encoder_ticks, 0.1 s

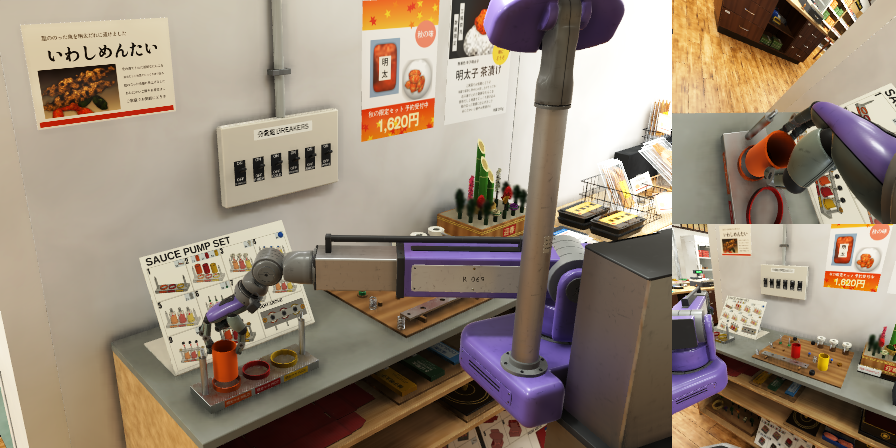R joints -64 90 154 -3 -53 5, 370 675 123, 0 -1 -100, 50 87 -1, 48, tips 16 14 122, 24 78 123, 5 76 123, -8 28 64, -17 31 56. Torso joints 630. Base. Camera -939 933 925, 86 -35 -36, -38 -92 0
1320,3067,154,2014,1446,2103,48,16,14,122,24,78,123,5,76,123,-8,28,64,-17,31,56,630,0,0,2048

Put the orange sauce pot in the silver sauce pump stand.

1320,3057,154,2013,1457,2104,33,18,43,114,23,61,121,6,61,118,-8,28,63,-16,31,57,630,0,0,2048
